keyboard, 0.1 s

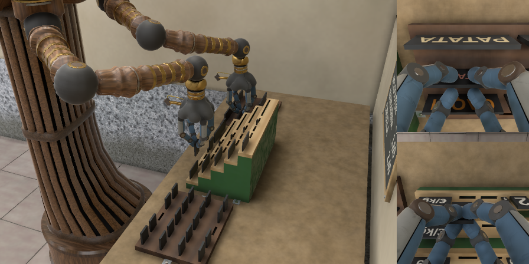R -16 753 1202, 0 100 0, 92 0 40, 6, tips 0 -13 177, 12 -2 177, -1 13 177, -14 1 176. L 185 818 1586, 7 100 -2, -40 5 92, 28, tips 0 24 179, 23 0 178, 0 -24 179, -24 0 179. Base. Camera 880, -1 51 86, 100 1 0

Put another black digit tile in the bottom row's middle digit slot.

R> d8 f7 w13 x6 L> x1
